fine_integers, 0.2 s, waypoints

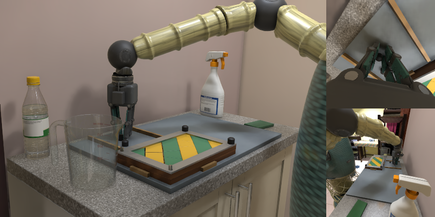R 679 223 38, -1 0 -100, -70 -71 0, 18. Camera -199 655 339, 81 -54 -23, -54 -84 3
67947,22286,3832,29039,-11946,-117,1802

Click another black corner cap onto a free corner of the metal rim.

67984,22349,4974,29031,-11953,-112,704
